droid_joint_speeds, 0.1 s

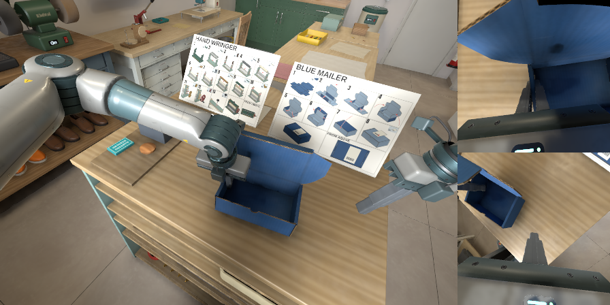R joints 94 61 -87 109 -74 82 -153, 559 -295 152, 1 31 -95, 35 -89 -29, 0. L joints 91 24 -100 114 -111 81 -89, 592 48 46, 31 0 -95, -3 -100 -1, 9. Torso joints 709. Base. Camera 185 -60 576, 70 19 -69, 31 -95 6

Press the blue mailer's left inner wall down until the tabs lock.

[0.00, 0.02, 0.00, 0.01, 0.00, 0.00, 0.00, 1.00, 0.01, -0.01, 0.00, 0.01, 0.00, 0.01, 0.02, 1.00, 0.000, 0.022, 0.272, -0.35]
